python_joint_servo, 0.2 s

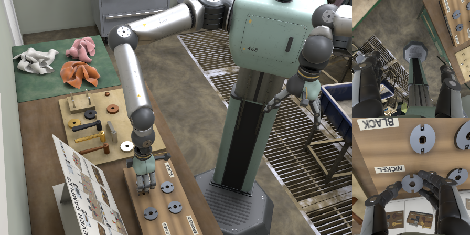R joints 86 46 -112 88 -64 -2 95, 540 -311 77, 0 0 -100, 80 60 0, 44, tips 0 -29 144, 23 23 146, 0 33 147, -23 23 145. L joints 129 33 -96 125 -84 35 -88, 395 117 428, 0 0 -100, 0 -100 0, 126, tips 0 76 145, 23 -74 147, 0 -74 147, -23 -74 147. Torso joints 878. Base. Camera 1307 -10 1160, -71 -18 -68, -31 95 6
right.servo_j([1.498, 0.799, -1.960, 1.536, -1.125, -0.037, 1.666])
right.gripper.move(0.044)
right.move_thumb(0.000, -0.029, 0.144)
right.move_index(0.023, 0.023, 0.146)
right.move_middle(0.000, 0.033, 0.147)
right.move_ring(-0.023, 0.023, 0.145)
left.servo_j([2.249, 0.577, -1.677, 2.186, -1.458, 0.615, -1.528])
left.gripper.move(0.126)
left.move_thumb(0.000, 0.076, 0.145)
left.move_index(0.023, -0.074, 0.147)
left.move_middle(0.000, -0.074, 0.147)
left.move_ring(-0.023, -0.074, 0.147)
torso.move(0.878)
base.move(0.000, 0.000, 0.000)

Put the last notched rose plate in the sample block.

right.servo_j([1.488, 0.743, -1.950, 1.461, -1.124, -0.020, 1.652])
right.gripper.move(0.029)
right.move_thumb(0.000, -0.018, 0.142)
right.move_index(0.023, 0.020, 0.145)
right.move_middle(0.000, 0.019, 0.145)
right.move_ring(-0.023, 0.021, 0.145)
left.servo_j([2.249, 0.577, -1.675, 2.188, -1.458, 0.616, -1.526])
